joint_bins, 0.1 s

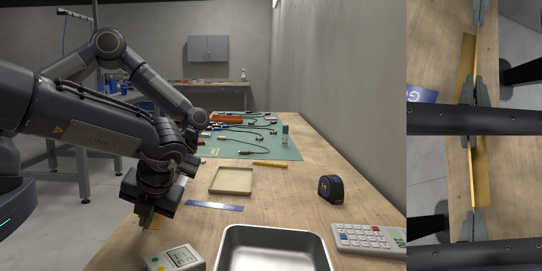R joints -3 68 32 70 -20 63 -51, 489 85 31, -31 42 -85, 94 1 -34, 0. L joints 20 51 2 76 14 75 76, 490 220 31, -26 -64 -72, -94 0 34, 3. Torso joints 533. Camera 696 -482 343, -14 97 -22, 99 15 0

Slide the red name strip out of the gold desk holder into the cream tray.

129 127 128 130 128 128 128 0 128 128 128 128 128 128 128 0 128
